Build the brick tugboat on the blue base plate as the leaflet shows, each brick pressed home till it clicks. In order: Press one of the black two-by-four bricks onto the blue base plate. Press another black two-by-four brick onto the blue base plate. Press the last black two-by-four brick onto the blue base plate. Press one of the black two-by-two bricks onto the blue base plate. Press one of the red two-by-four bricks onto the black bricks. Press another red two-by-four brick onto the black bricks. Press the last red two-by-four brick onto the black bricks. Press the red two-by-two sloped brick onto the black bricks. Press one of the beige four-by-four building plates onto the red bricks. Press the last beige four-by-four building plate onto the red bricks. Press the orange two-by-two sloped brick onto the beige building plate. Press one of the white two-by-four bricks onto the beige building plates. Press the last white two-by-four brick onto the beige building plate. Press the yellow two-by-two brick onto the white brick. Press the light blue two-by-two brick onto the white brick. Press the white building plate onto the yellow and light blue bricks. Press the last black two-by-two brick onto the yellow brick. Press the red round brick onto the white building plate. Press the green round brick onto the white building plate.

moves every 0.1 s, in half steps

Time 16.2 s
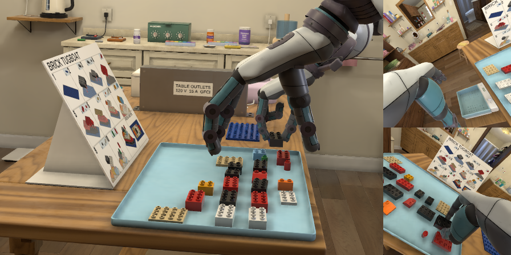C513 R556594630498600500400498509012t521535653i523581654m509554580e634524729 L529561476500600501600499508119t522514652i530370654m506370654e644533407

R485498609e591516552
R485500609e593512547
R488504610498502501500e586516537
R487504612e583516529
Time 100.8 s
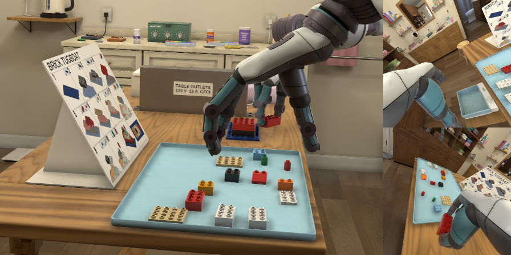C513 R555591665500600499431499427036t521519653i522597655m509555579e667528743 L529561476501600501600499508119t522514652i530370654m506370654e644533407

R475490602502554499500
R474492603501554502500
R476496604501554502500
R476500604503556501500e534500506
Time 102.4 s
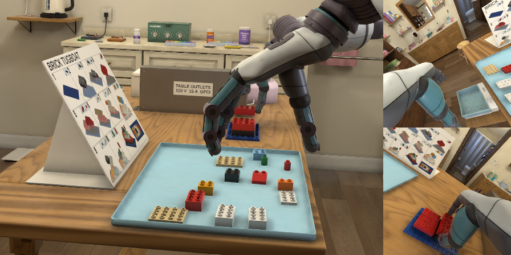C513 R544596714499600500400499510036t523519653i521596654m509555578e681530745 L529561476501600501600499508119t522514652i530370654m506370654e644534407

R501516502502498499500
R500522500e497496499
R500524496
R500520496
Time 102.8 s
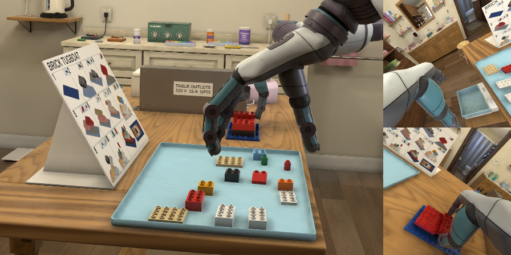C513 R544600714499600501400499509036t523519653i521596654m509555578e680530745 L529561476501600501600499508119t522514652i530370654m506370654e644534407

R501516497
R499508498
R500506500t502531493
R500506500
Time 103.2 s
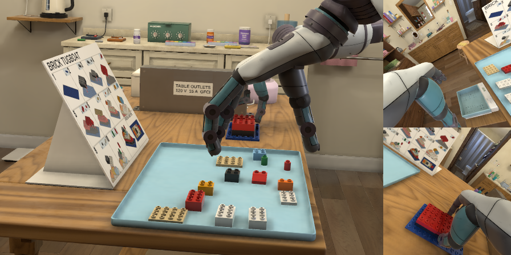C513 R544602713499600501400499509036t523519653i521597654m509555578e680531745 L529561476501600501600499508119t522514652i530370654m506370654e644534407

hold
hold
R500510500
R500516500
R500522500
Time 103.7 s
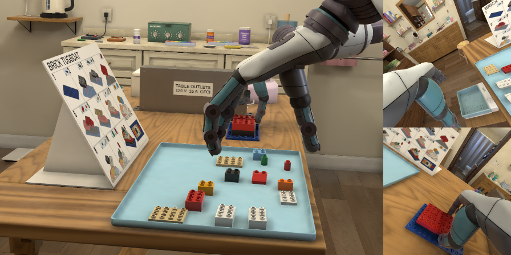C513 R544603713499600501400499509036t522519653i521597654m509555578e680531745 L529561476500600501600499508119t522514652i530370654m506370654e644534407

R500528500
R501534502500500500500
R501536502
R501534502498500496500
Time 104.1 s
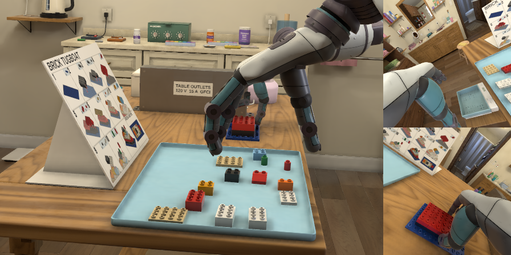C513 R544604713498600501400498509036t522519653i521596654m509555578e680532745 L529561475500600501600500508119t522514652i530370654m506370654e644534407

R498534501498500490500
hold
hold
R501528502
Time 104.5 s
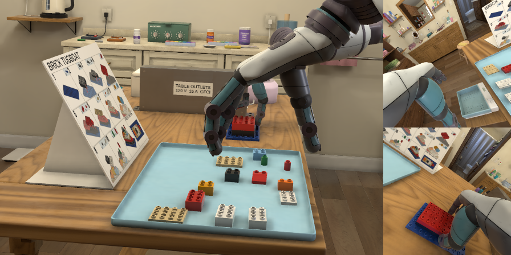C513 R544605713501600500400501509036t522519653i521596654m509555578e678532745 L529561475500600501600500508119t522514652i530370654m506370654e644534408

hold
R501526502t501524496i503477496
R501520502t500508499i501492499
R501512502t500499500i500501500
R501504502
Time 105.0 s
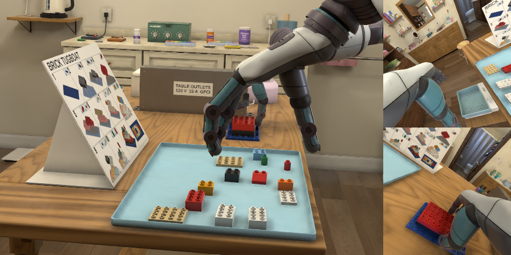C513 R544605713502600500400502509039t522517652i521598654m509555578e678532745 L529561476501600501600499508119t522514652i530370654m506370654e644534407

R500496500501500497500t500499500
R502492499i500501500
R499492498t500498500i500502500
R500482500t500494500i500506500m500499504
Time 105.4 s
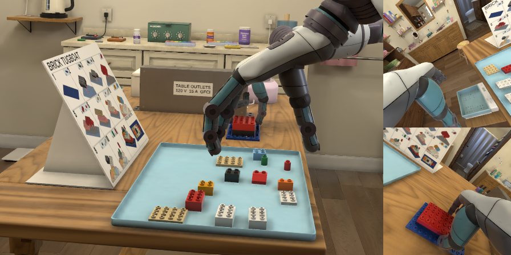C513 R544604713503600501400503509042t522515653i521599654m509555578e678532745 L529561476501600501600499508119t522514652i530370654m506370654e644534407

R498470496500498500500i500506500m500499507e502488499
R495462480500492500500t500497500i500504500m500500507e496480497
R491460458500486500500t500500501m500500508
R484468430500480500500i500500501m500500507
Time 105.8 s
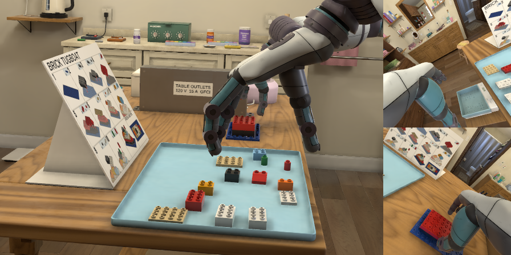C513 R543596707502600501400502502048t522511653i521604654m509554588e676529745 L529561476501600501600499508119t522514652i530370654m506370654e644534408

R479478408500476500500m500500506
R478488398500474500500t500501500e447484487
R477492396498472501500e447482485
R477492396498472501500e443482483
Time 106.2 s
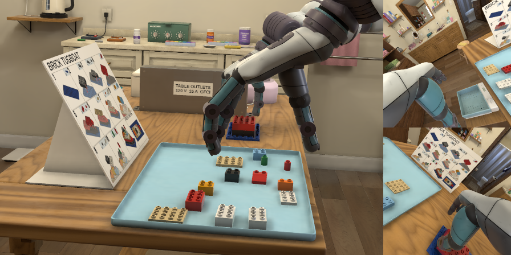C513 R538593685502600501402502481047t521512653i521604655m509555593e666525742 L529561476501600501600499508119t522514652i530370654m506370654e644533407

R477494396498472501500e440486480
R475496397498472501500e436490477
R475498397498472501500e432490473
R477498396498472501500e433492472
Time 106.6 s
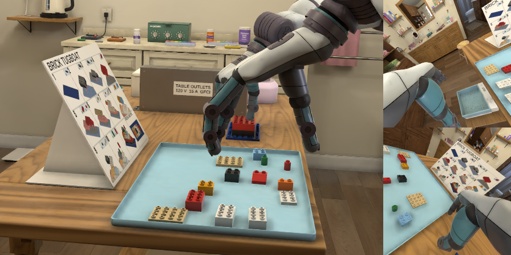C513 R532592662501600502408502461047t521512653i521604655m509555593e651522737 L529561476501600501600499508119t522514652i530370654m506370654e644533407

R478498398498472501500e432494468
R478500398498474501500e429492463
R477500396498474501500e431496462
R477502396498472501500e429500458
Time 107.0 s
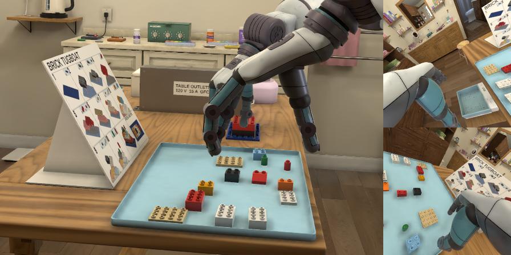C513 R528592639501600501418501443047t521512653i521604655m509555593e636520729 L529561476501600501600499508119t522514652i530370654m506370654e644534408

R475500397498472501500e427502453
R477500396498472501500e428506450
R478506398498472501500e429512447
R477504396499472503500e431510444
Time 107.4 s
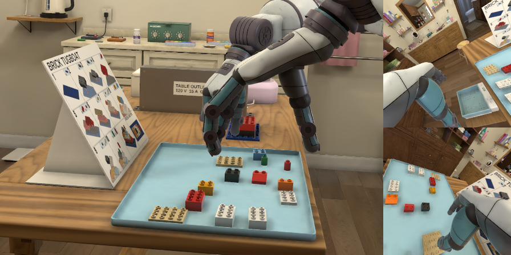C513 R522592616500600501432501427047t521512653i521604655m509555593e620521718 L529561476501600501600499508119t522514652i530370654m506370654e644533407

R475504397498474501500e432516441
R477504396498474501500e432520437
R478506398498472501500e435520433
R478506398498472501500e438522430
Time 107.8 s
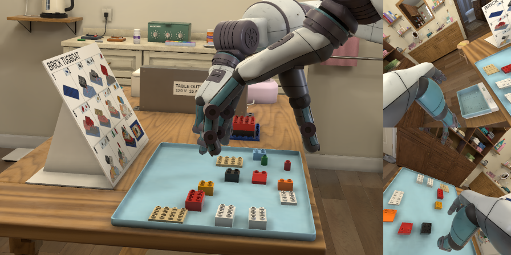C513 R517593593500600500449500414047t521512653i521604655m509555593e604525703 L529561476501600501600499508119t522514652i530370654m506370654e644534408

R476508398498472501500e436528422
R475510397498472501500e438530416
R477512396498474501500e445530416
R477510396499474503500e450530413
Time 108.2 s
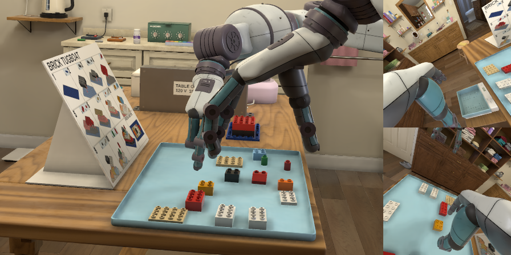C513 R512595571500600499468500405047t521512653i521604655m509555593e591531685 L529561476501600500600499508119t522514652i530370654m506370654e644533408

R478512402499474503500e453534410
R480516412498476501500e459536413
R483518426498480501500e469530424
R489520450501486502500
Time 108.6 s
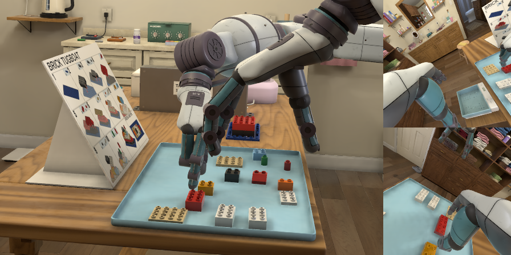C513 R508599552500600499485499401047t521512653i521604655m509555593e582538666 L529561476501600501600499508119t522514652i530370654m506370654e644534408

R493516470501492502500
R497512488498496501500
R500504496498498501500
hold
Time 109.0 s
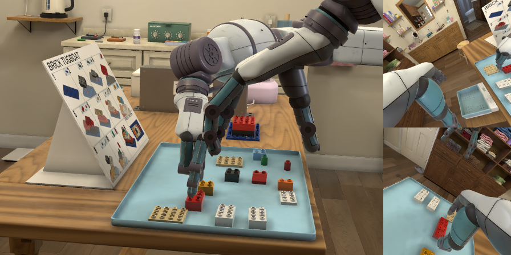C513 R507601550500600499488499401047t521512653i521604655m509555593e580541662 L529561476501600501600499508119t522514652i530370654m506370654e644533407

hold
R501514502
R501526502t500502500i501499500
R501530502t500506500i501495500m500500497
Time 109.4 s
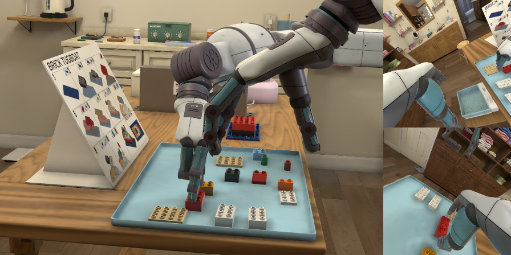C513 R507604550500600499488499401046t522513653i522604655m509555593e580543662 L529561476501600501600499508119t522514652i530370654m506370654e644533407

R500526500t500501500i500501500m499500500e499506498
R500520500503498501500t500498500i500501500e501502497
R500512500t500497500m500500502e502504499
R502508499500500500500e500504500
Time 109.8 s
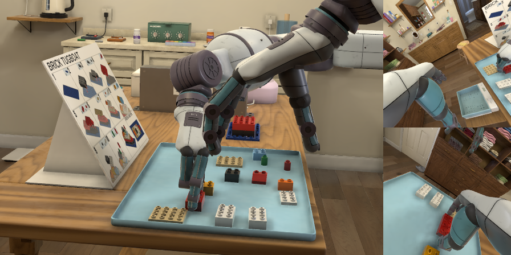C513 R508608550499600500489500401046t522513653i522604655m508554593e580544661 L529561476501600501600499508119t522514652i530370654m506370654e644533407

hold
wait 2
Rt500502500
Rt500505500i500496500
hold
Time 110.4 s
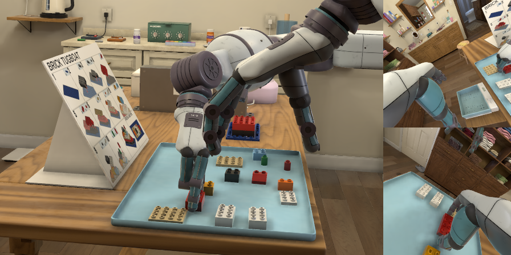C513 R508608550499600499488499401042t522516653i522602655m509555593e580544661 L529561476501600501600499508119t522514652i530370654m506370654e644533407

Rt500505500i500496500
Rt500504500i500496500
Rt500499500i500500499
Rt500509499i501490499m500500498
Rt501521497i502479497m500499496
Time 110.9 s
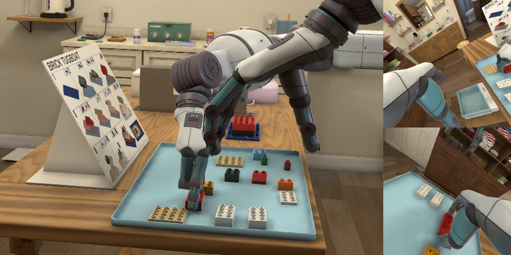C513 R508608550499600499488499401038t522518653i522599654m509555593e580544661 L529561476501600501600499508119t522514652i530370654m506370654e644533407

R500498500t502531494i504470495
R500484500m500500496
R500468504t502532493i504469494m500500496
R505456520500506500500m500500496
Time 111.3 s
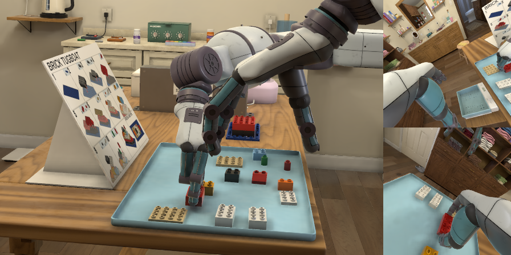C513 R507605550499600499488499401035t521520653i522597655m509554587e581543662 L529561476501600501600499508119t522514652i530370654m506370654e644533407

R511452541500514500500t503532493m500500496e516460548
R516458572500520500500e530456577
R521470596500526500500m500500496e540462594
R522480607499528498500e550468600
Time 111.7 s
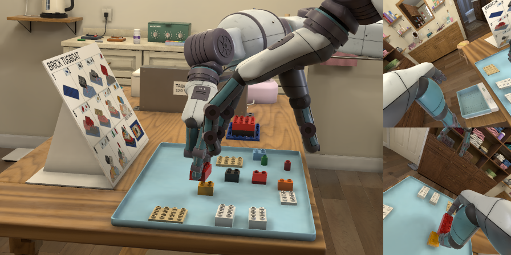C513 R511596565499600500474500404035t521520653i522597655m509554583e587534677 L529561476501600501600499508119t522514652i530370654m506370654e644533407

R523484609499528498500m500501497e554468596
R525488608499526498500e560472593
R525488608499526498500e564472589
R523490609500528500500m500501499e565476582
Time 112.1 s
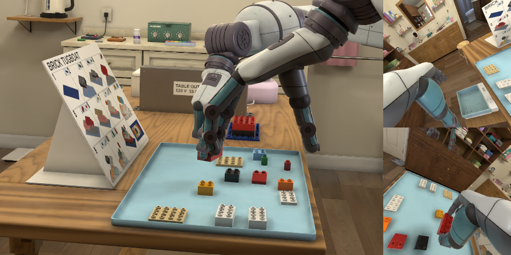C513 R516593588499600499454499411036t521520653i522597655m509555580e600527698 L529561476501600501600499508119t522514652i530370654m506370654e644533407

R523490609500528500500e566476575
R525494608501528497500e569480571
R523492609501528497500e572482568
R523494609500528500500e575486564
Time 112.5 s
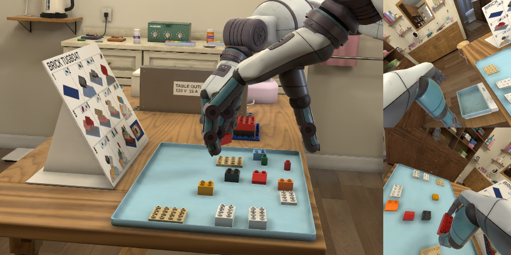C513 R521592612499600499436499423036t521520653i522597655m509556579e616523715 L529561476501600501600499508119t522514652i530370654m506370654e644533407

R523492609500526500500e574488558
R525496608501526497500e574490553
R523496609502528499500e574494549
R523496609502528499500e575498546
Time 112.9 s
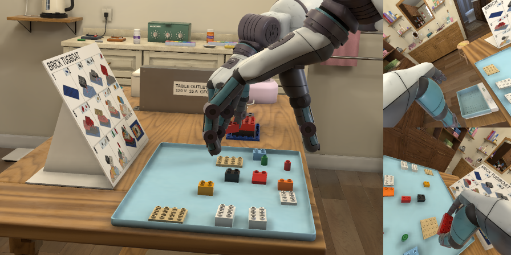C513 R526590636499600499421499438036t521520653i522597655m509556579e633521727 L529561476500600501600499508119t522514652i530370654m506370654e644533407

R525498608502528499500e576504544
R523496609500528500500e576502539
R525500608499528498500e574506536
R523496609502528499500e573508532
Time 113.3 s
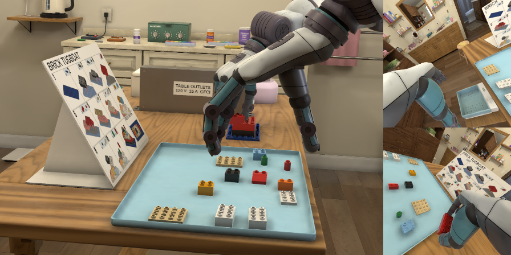C513 R532590660499600499410498456036t521520653i522597655m509556579e650522736 L529561476500600501600499508119t522514652i530370654m506370654e644533407

R523502609502528499500e568512527
R523502609500528500500e567512524
R523502609500528500500e565508520
R523502609502528499500e561508517
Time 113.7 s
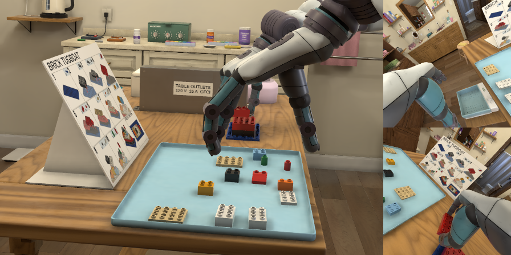C513 R537590684499600499403498477036t521520653i522597655m509556579e665525742 L529561476500600501600499508119t522514652i530370654m506370654e644533407

R523504609502528499500e558512515
R522506607502528499500e555516514
R523510604502526499500e552516511
R521512596502524499500e546512509
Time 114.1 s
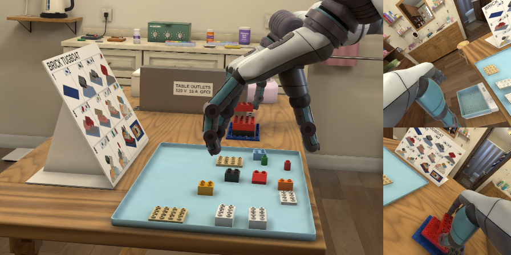C513 R542591708499600500400499497036t521520653i522597655m509556579e678528745 L529561476500600501600500508119t522514652i530370654m506370654e644534407

R519514582502522499500e534512506
R510514555500516500500
R507518534500510500500
R502510514
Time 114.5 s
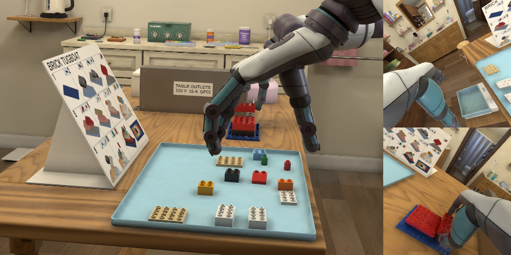C513 R545595721499600499400499510036t521520653i522597655m509556579e683531746 L529561476501600501600499508119t522514652i530370654m506370654e644533407

R500502504
hold
hold
R502504499502502499500
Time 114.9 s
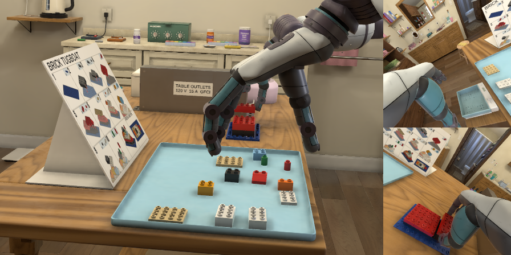C513 R545595722499600500401499510036t521520653i522597655m509556579e683531746 L529561476501600501600499508119t522514652i530370654m506370654e644533407

R503508501
R503516501502502499500
R502522499
R501524497
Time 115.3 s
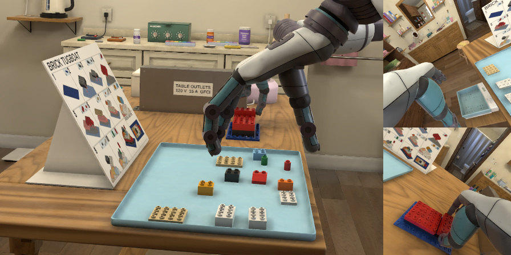C513 R546599722500600501401500512036t521520653i522597655m509556579e683531746 L529561476501600501600499508119t522514652i530370654m506370654e644533407

R498520496
R499516498
R500510500
R500506500
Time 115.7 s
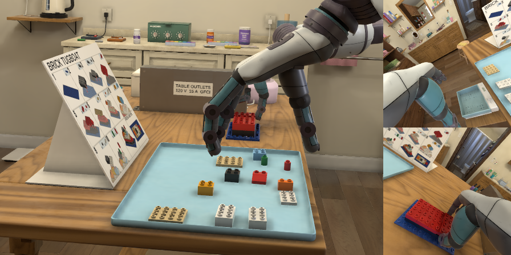C513 R546602721500600501401500512036t521520653i522597655m509556579e683532746 L529561476501600501600499508119t522514652i530370654m506370654e644533407

R500504500
R500504500
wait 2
R500510500
R500516500
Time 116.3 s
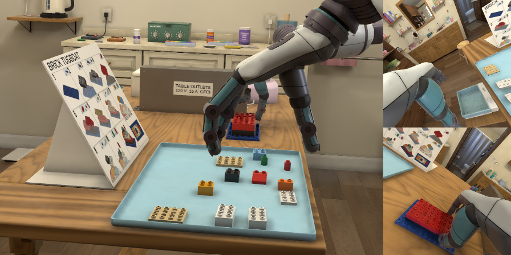C513 R546603721500600501401499512036t521520653i522597655m509556579e683533746 L529561476501600501600499508119t522514652i530370654m506370654e644533407

R500522500
R500528500
R501534502499500503500
R501536502t505531493
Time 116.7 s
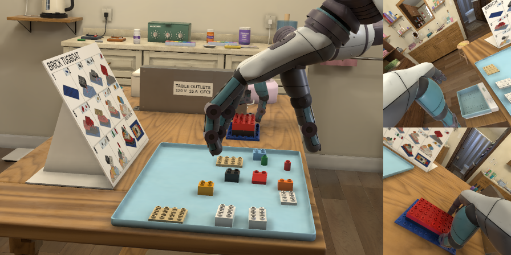C513 R545604721498600501401498512036t521520653i521597654m509556579e683533746 L529561475500600501600500508119t522514652i530370654m506370654e644533407

R499534503500500496500t503531493
R498534501498500487500e478494500
R498532501e484494499
Re494500501
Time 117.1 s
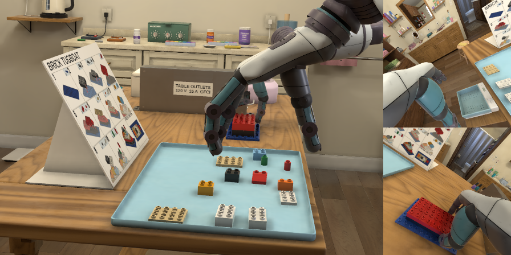C513 R545605721501600500401501512036t520519653i521597654m509556579e681532746 L529561475500600501600500508119t522514652i530370654m506370654e644533407

hold
hold
R501520502t502524496i503477496
R501512502t501508499i501492499
